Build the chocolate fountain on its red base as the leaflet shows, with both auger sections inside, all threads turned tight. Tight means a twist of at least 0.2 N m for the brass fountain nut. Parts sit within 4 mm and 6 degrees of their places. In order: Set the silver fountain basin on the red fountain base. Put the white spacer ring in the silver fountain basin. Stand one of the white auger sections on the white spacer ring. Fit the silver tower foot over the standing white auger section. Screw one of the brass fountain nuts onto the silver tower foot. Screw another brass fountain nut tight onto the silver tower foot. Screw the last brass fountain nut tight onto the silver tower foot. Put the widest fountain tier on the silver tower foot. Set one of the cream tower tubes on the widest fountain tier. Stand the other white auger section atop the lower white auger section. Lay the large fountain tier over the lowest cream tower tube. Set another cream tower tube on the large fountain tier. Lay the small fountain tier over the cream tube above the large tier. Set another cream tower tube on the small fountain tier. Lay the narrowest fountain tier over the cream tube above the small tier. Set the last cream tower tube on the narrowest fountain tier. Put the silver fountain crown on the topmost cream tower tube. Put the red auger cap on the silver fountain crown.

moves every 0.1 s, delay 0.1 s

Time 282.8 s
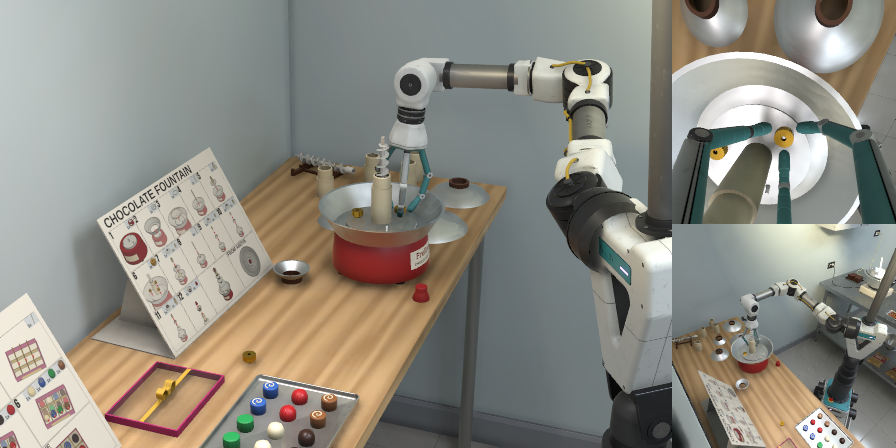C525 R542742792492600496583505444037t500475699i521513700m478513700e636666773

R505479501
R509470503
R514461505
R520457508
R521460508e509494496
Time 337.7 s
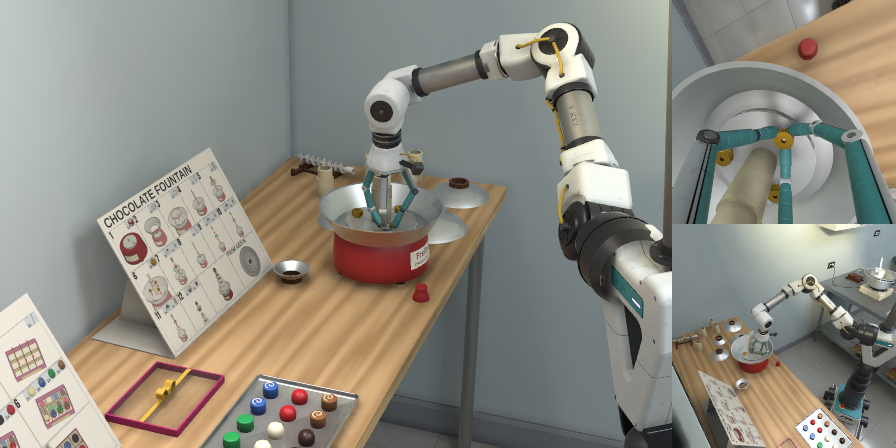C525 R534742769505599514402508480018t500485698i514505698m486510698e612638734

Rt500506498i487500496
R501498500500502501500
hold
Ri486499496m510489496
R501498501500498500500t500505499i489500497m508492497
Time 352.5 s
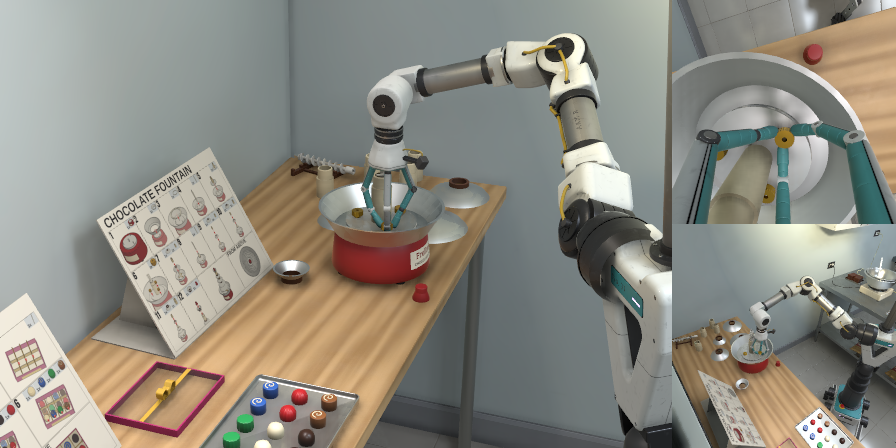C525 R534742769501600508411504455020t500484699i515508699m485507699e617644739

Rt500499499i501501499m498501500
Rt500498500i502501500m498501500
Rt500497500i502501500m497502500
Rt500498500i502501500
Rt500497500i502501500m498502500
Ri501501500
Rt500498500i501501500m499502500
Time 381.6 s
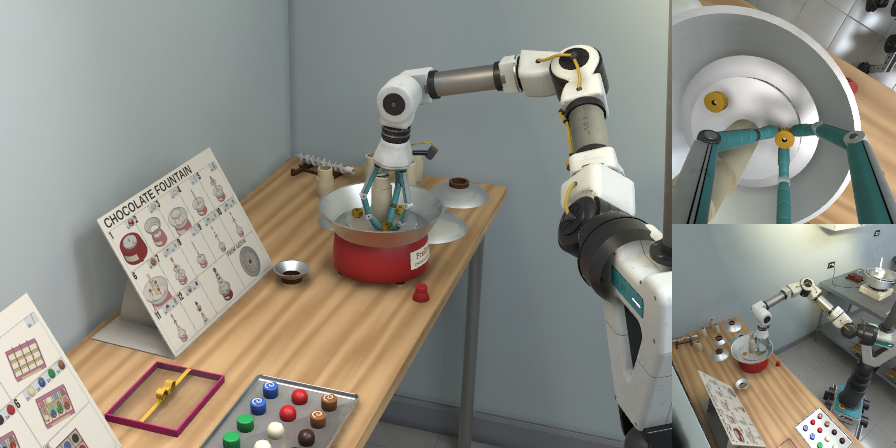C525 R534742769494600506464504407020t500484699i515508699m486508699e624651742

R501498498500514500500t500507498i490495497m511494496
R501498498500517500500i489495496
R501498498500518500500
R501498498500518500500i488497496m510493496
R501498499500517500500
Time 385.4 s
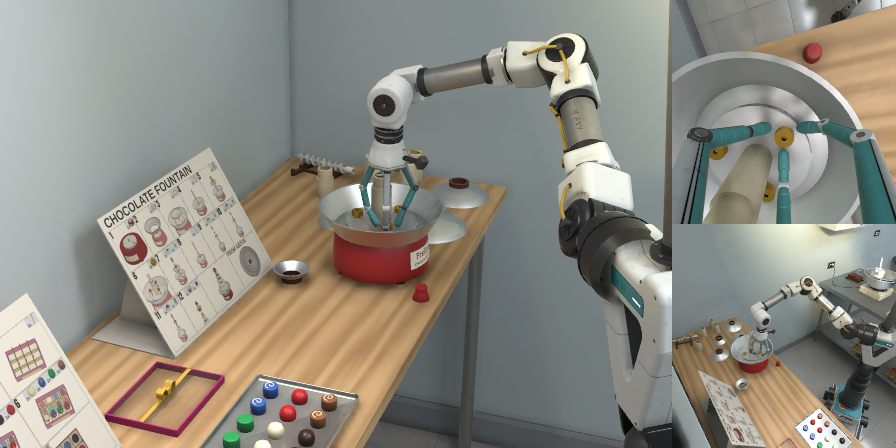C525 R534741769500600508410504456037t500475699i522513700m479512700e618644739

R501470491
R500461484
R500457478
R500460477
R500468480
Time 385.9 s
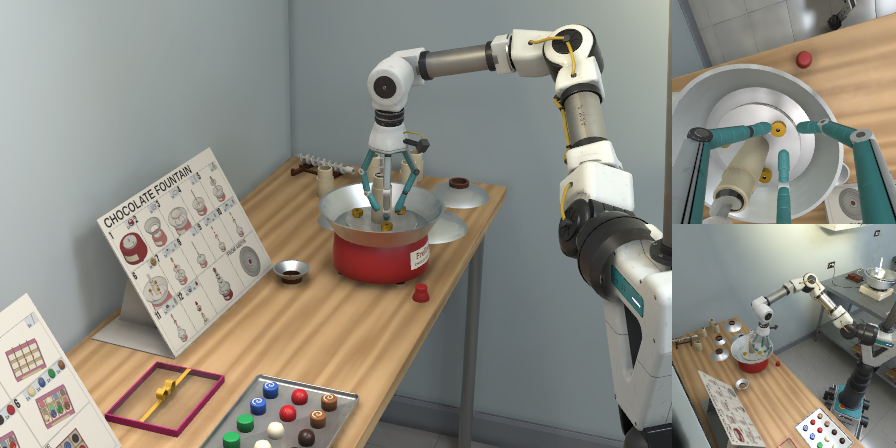C525 R534728764500600509410504456037t500475699i522513700m479512700e620638735

R500479487
hold
hold
hold
hold
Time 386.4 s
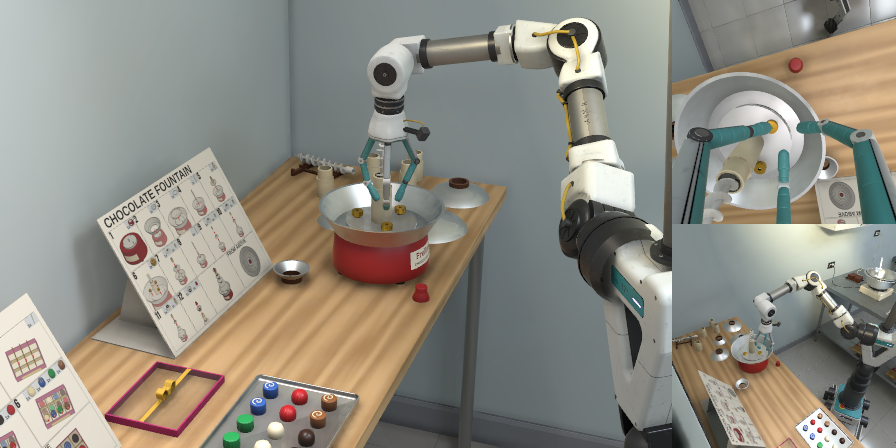C525 R533723761500600508410504456037t500475699i522513700m479512700e620636733

R502492498t500497500i503501500m497502500
R502485498t500491500i507504500m492505500
R501471499t500488500i510506500m490506500
R501459499
R501446499
R501436499
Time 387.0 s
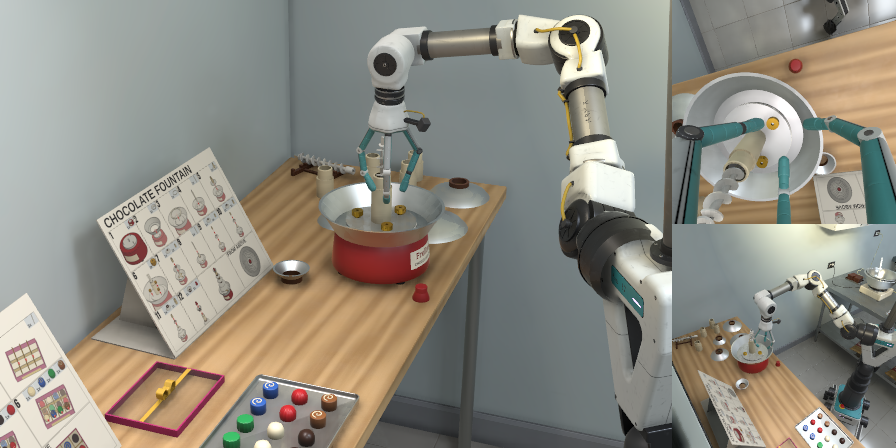C525 R533717761500600508410504456060t500463699i531518700m469518700e620634732

R502430498e493486487
R502427498e490486487
R501432498
R501439498
R501452498
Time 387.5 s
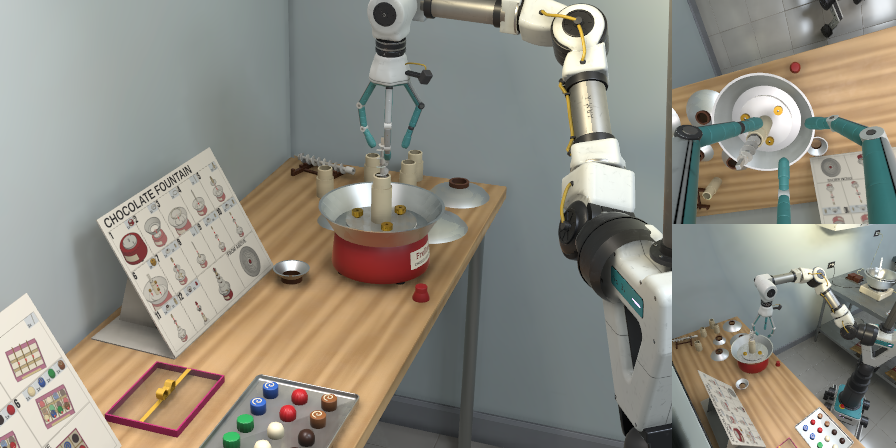C525 R533689761500600508410504456062t500462699i532519700m468518700e618626725

R501465498
R502479499
R502489499
hold
hold
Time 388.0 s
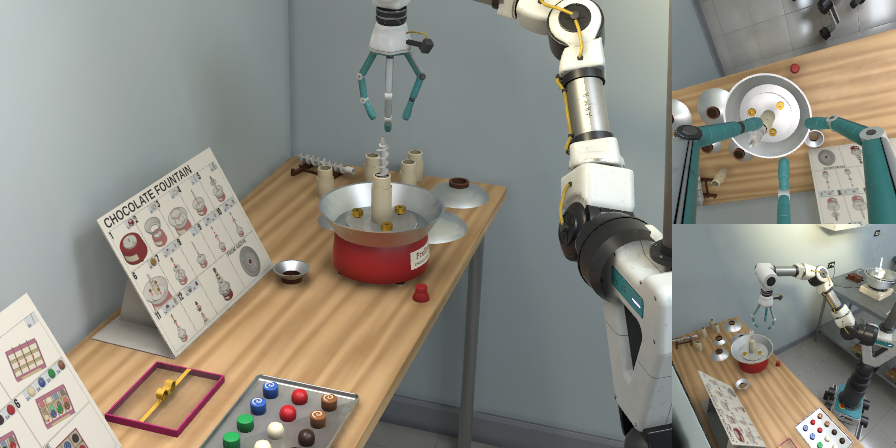C525 R533679760500600508410504456062t500462699i532519700m468518700e616624722

hold
hold
B500499495
B498492482
B496483464
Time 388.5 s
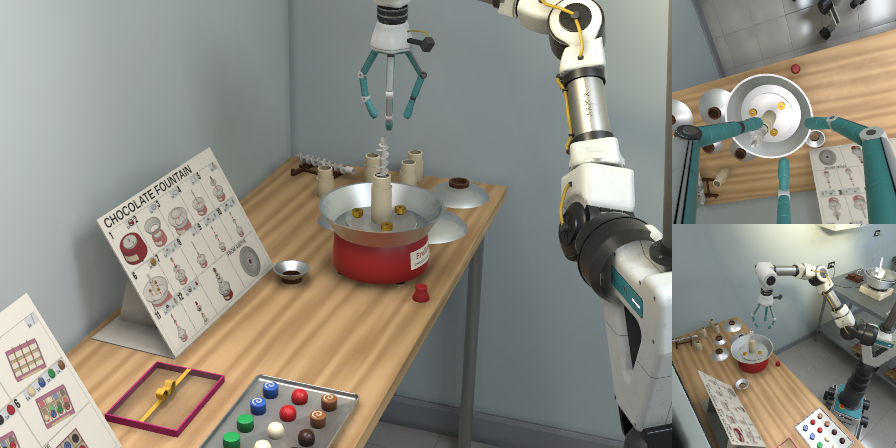C525 R535678761501600509410504457062t500462699i532519700m468518700e617623722

B494474449
B493470441
B492471441
B493476449
B495485465
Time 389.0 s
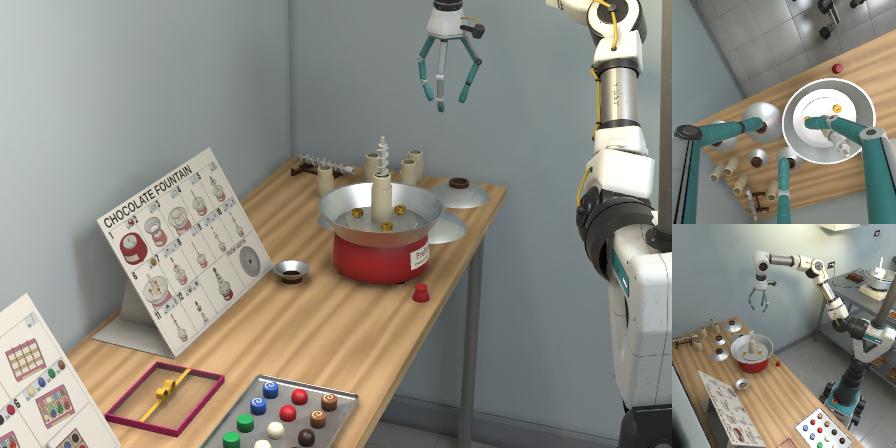C525 R571680797502600507403504476062t500462699i532519700m468518700e643624741

B498494484
hold
hold
hold
hold
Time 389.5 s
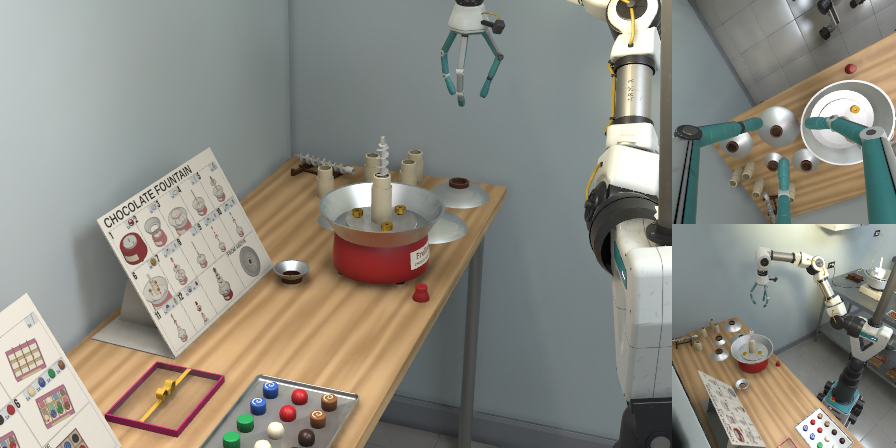C525 R576678797502600508402504479062t500462699i532519700m468518700e648623740

hold
hold
hold
hold
hold
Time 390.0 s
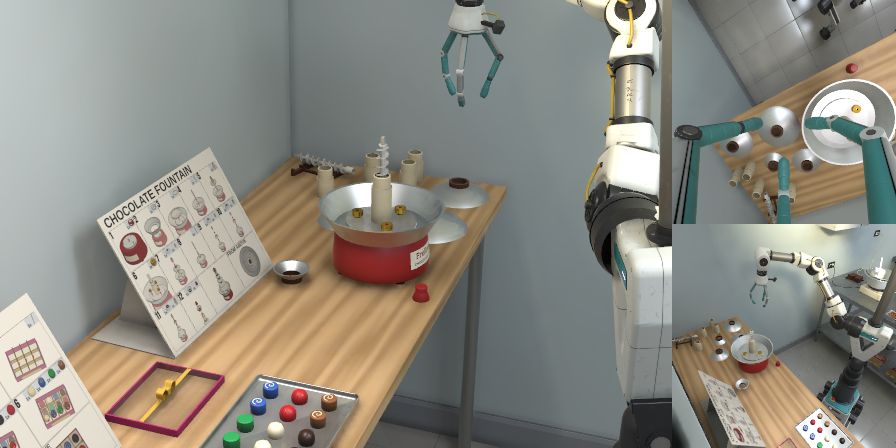C525 R576678799502600508402504479062t500462699i532519700m468518700e647624742

hold
R500505502500498500500
R499512506500495500500
R496525514499490500500
R493537521499485500500
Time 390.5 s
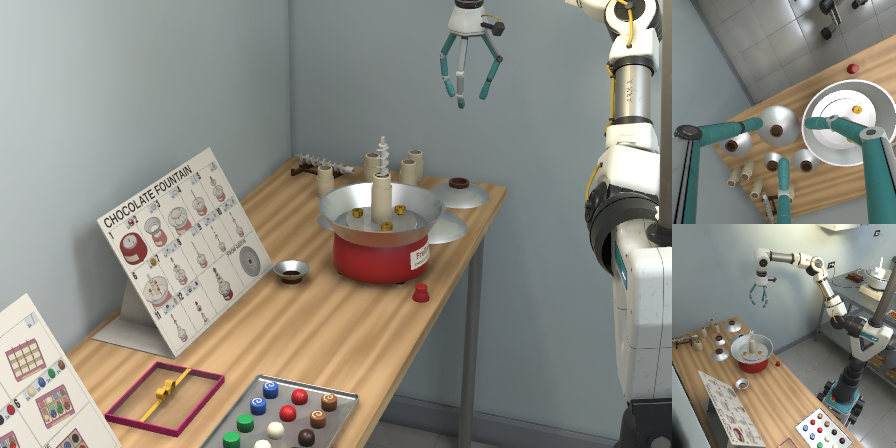C525 R576680800502600508403504476062t500462699i532519700m468518700e647624742

R490550529498481500500
R488559535498477500500
R487565538498475500500
R487568539498474500500
R487569539498473500500
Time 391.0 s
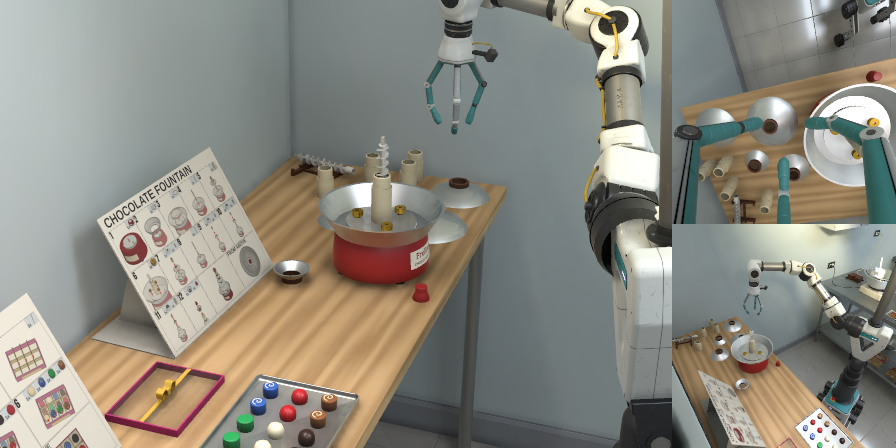C525 R571701812501600505413503451062t500462699i532519700m468518700e643635752

R487569540498473500500
R487569540498473500500
R487568539499474500500
R488563536499476500500
R490556532499478500500
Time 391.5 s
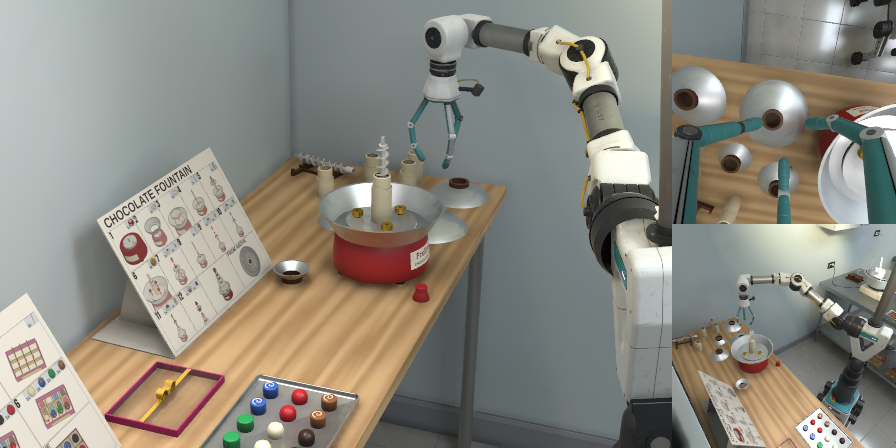C525 R565728828500600501436501423062t500462699i532519700m468518700e633652764

R494543524499483500500
R497531517500488500500
R499517509501493501500
R500507503501496501500
R501502499
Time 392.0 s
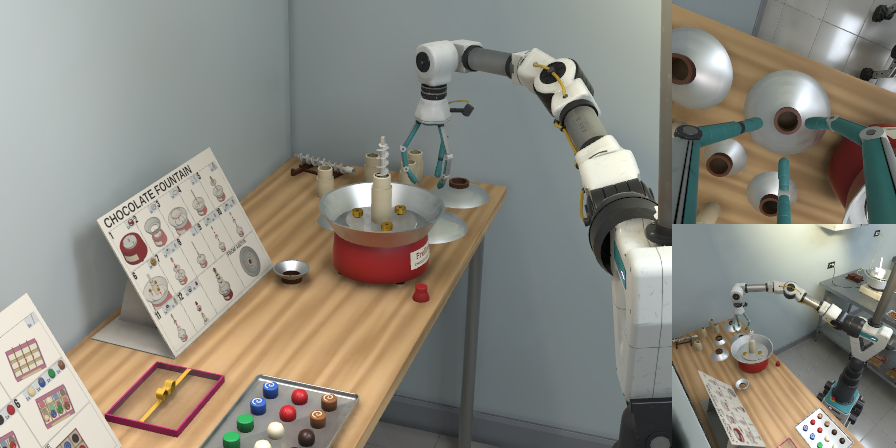C525 R562743836500600500452500412062t500462699i532519700m468518700e622665768

hold
hold
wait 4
R503498496
hold
hold
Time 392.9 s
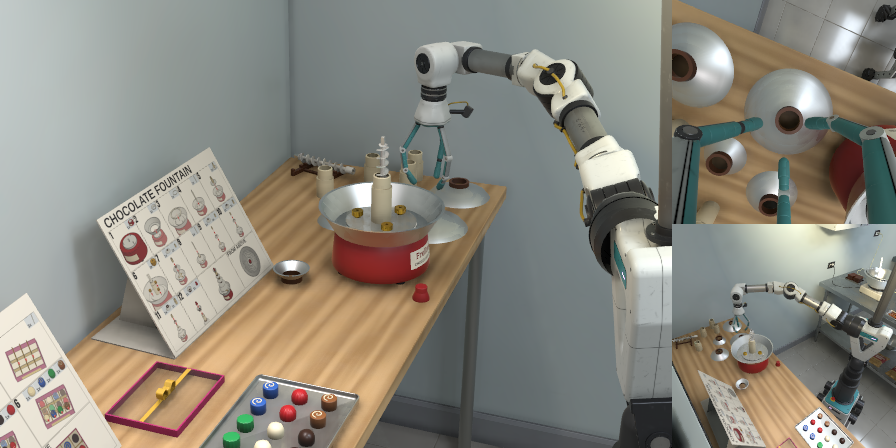C525 R562743837500600500453500412062t500462699i532519700m468518700e622665768

hold
hold
R502503495
R502508494
R502518492
R502526491
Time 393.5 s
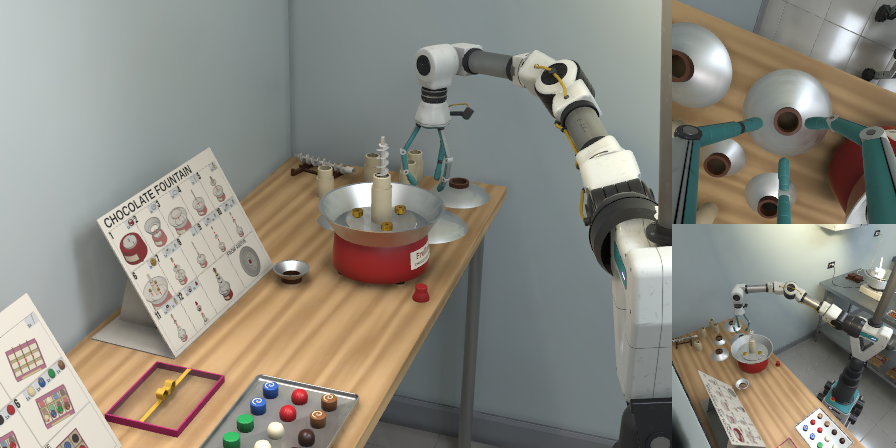C525 R562745836500600500453500412062t500462699i532519700m468518700e623665768

R502533492
R502536493
R502533495
R502527496
R502519497
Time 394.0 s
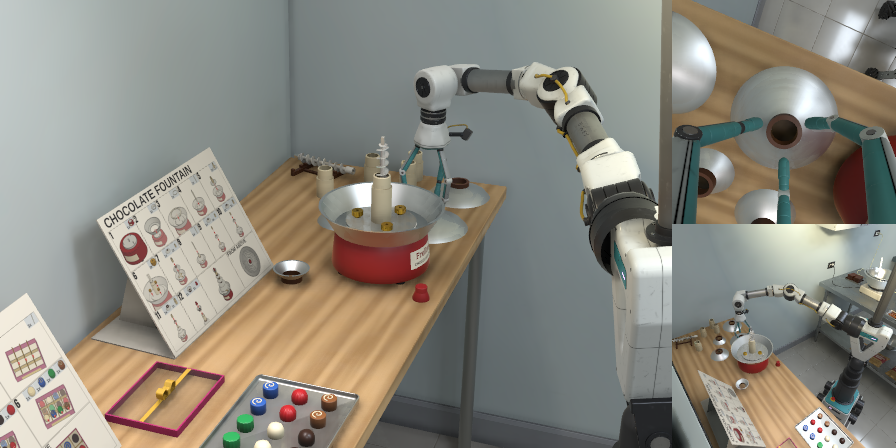C525 R562758834500600500453500412062t500462699i532519700m468518700e625669769

R502512497
hold
hold
R502499497
hold
hold
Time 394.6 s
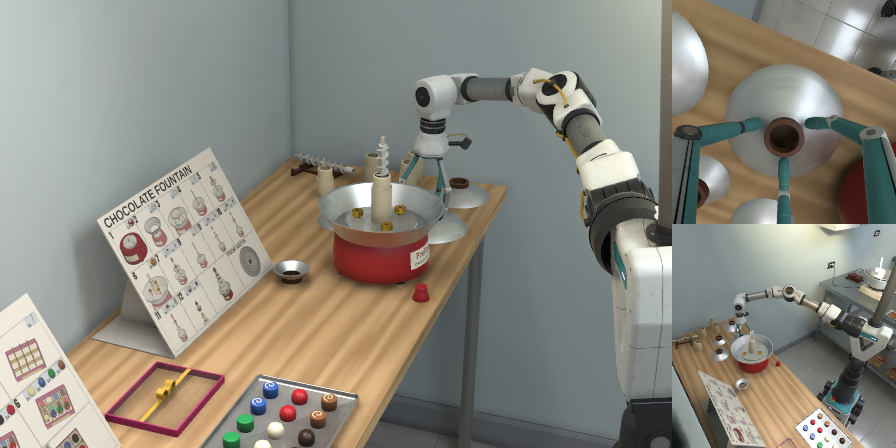C525 R562762835500600500453500412062t500462699i532519700m468518700e625672770

hold
Rt500502500i498498500m503499500
Rt500508500i493495500m507496500
Rt500512500i490494500m510495500
Rt500503500i495497499m505497499
Rt500509498i485492496m514492496
Rt500518494i475486491m526485491
Rt500524492i469483488m531482488
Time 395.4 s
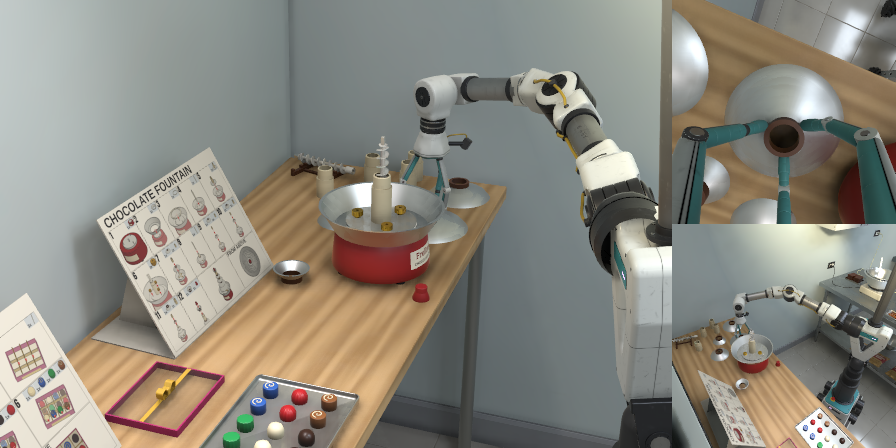C525 R562762834500600500453500412046t500470699i526514699m474514699e625672770

hold
Ri470483489m531483488
hold
Rt500522494i470482489
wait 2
R502494497
R502489497
R502481497
R502472497
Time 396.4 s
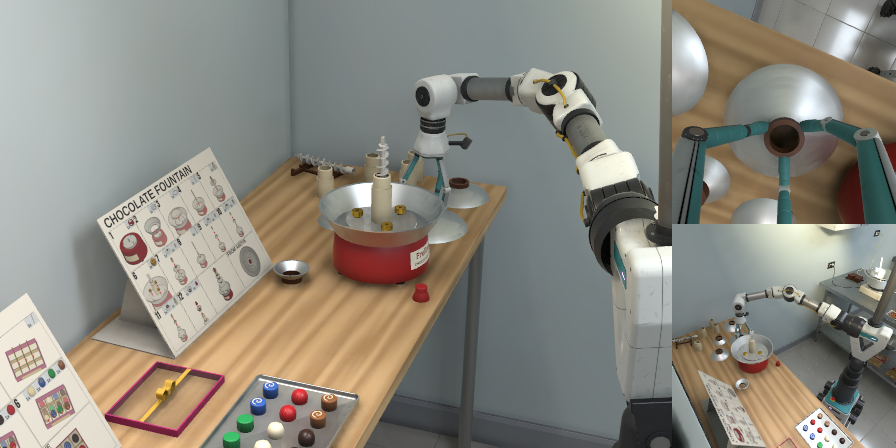C525 R562762835500600500453500412045t500472698i525514699m475515699e625672770

R503461496
R503452496
R502443497
R502437497
R502432496
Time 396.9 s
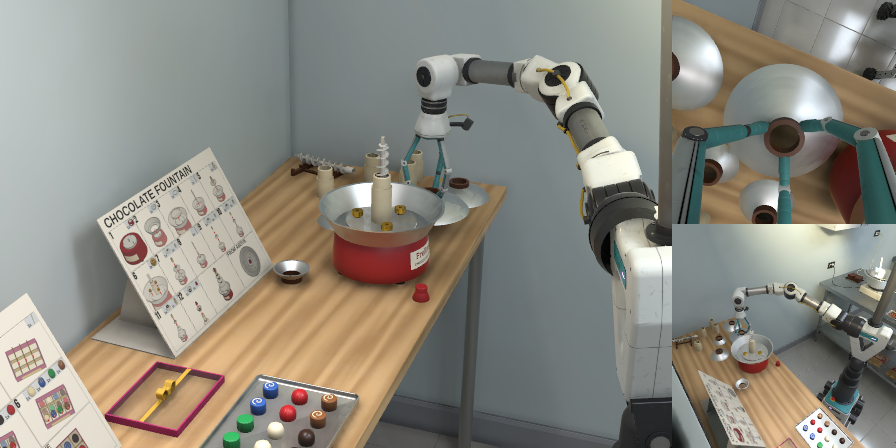C525 R562748835500600500453500412045t500472698i525514699m475515699e625666768

R501428495
R500426492
R497427488500499500500i469483489m530481489
R493429482500498499500
R490431477500497500500
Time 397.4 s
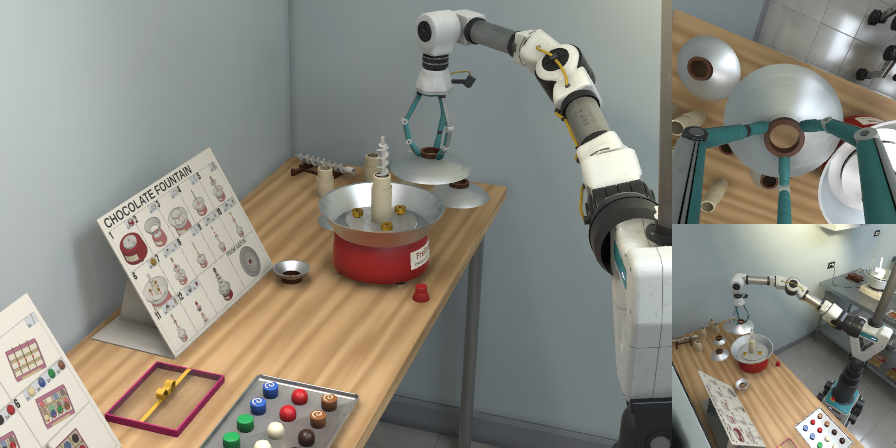C525 R561722834500600500453500412045t500472698i525514699m475515699e621655764

R486433471500496500500
R484435467500495500500
R482436463500494500500
R481439461500494500500
R478444457500494500500
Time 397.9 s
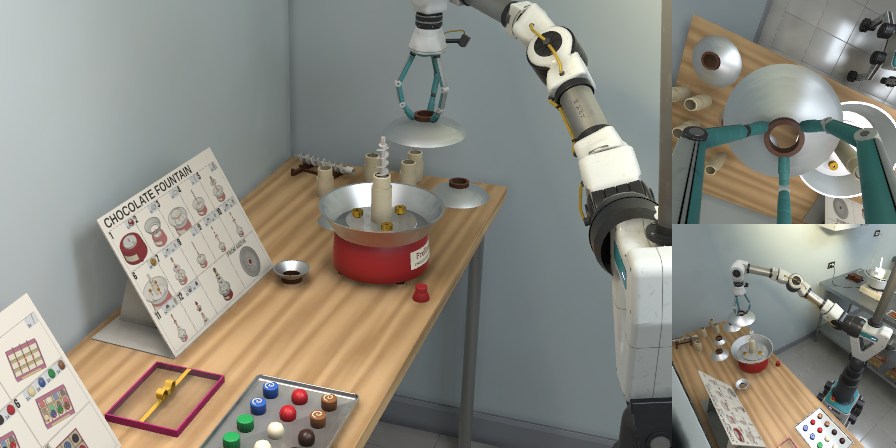C525 R556696824500600500457500409045t500472698i525514699m475514699e615645758

R476451453500493500500
R473461448500493500500
R470472444500492500500e491485486
R468485440499491500500
R467495439499491500500
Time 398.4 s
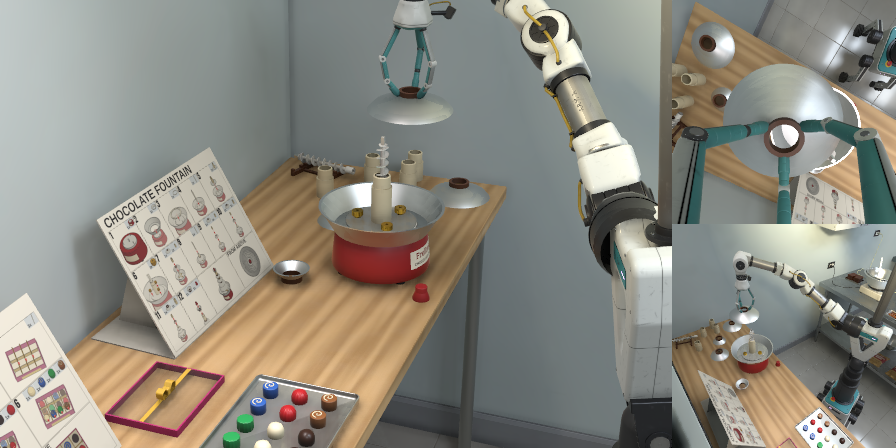C525 R546679807500600501466501406045t500472698i525514699m475514699e611635750

R470504443499491500500
R473508450500492500500
R480509461
R487509472500496501500
R493506483
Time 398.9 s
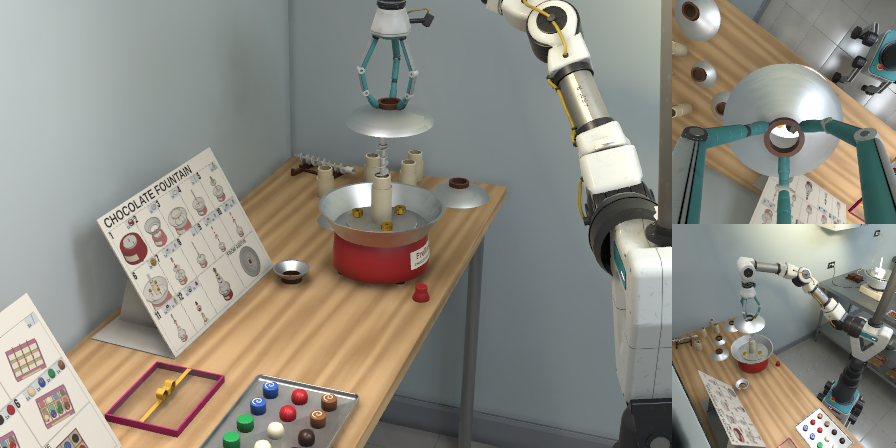C525 R534680787501600501476501403045t500472698i525514699m475514699e612630745

hold
hold
hold
R501498498t500521494i470482489m531482488
hold
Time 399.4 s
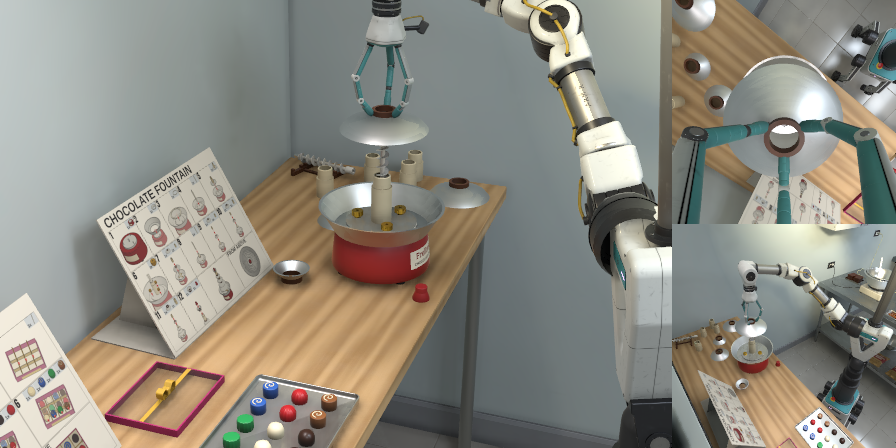C525 R532682783500600500478500402045t500472698i525514699m475514699e612629745

hold
hold
R501498499
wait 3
R501500499499500500500
R501504499
R501511499498500500500
